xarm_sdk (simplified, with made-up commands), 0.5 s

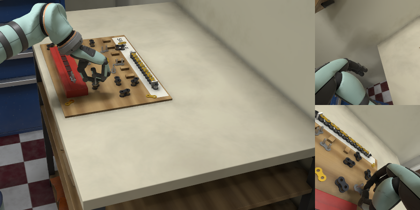R 357 -577 869, 2 -2 -100, 74 -67 3, 0, tips 15 31 90, 16 44 92, 6 37 56. L 466 -56 1175, 0 0 -100, -100 0 0, 81, tips 13 10 103, 18 -89 104, 3 -90 105. Camera -212 -1378 1426, 59 60 -54, 73 -69 4
right.set_servo_cartesian([356.8, -576.5, 869.3, 178.5, 0.3, 47.7])
right.set_gripper_position(0)
right.move_thumb(14.6, 31.0, 89.9)
right.move_index(16.2, 44.3, 91.6)
right.move_middle(5.7, 36.7, 56.0)
left.set_servo_cartesian([465.7, -56.1, 1174.9, 179.9, 0.1, -90.0])
left.set_gripper_position(850)
left.move_thumb(12.7, 10.3, 103.3)
left.move_index(17.8, -89.0, 104.3)
left.move_middle(3.4, -89.5, 105.3)

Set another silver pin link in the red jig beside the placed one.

right.set_servo_cartesian([345.1, -487.6, 887.5, 175.7, 1.1, 64.8])
right.move_thumb(15.8, 34.3, 88.4)
right.move_index(16.3, 41.2, 89.6)
right.move_middle(5.7, 36.6, 55.8)
left.set_servo_cartesian([465.5, -55.8, 1174.9, 179.9, 0.0, -90.0])
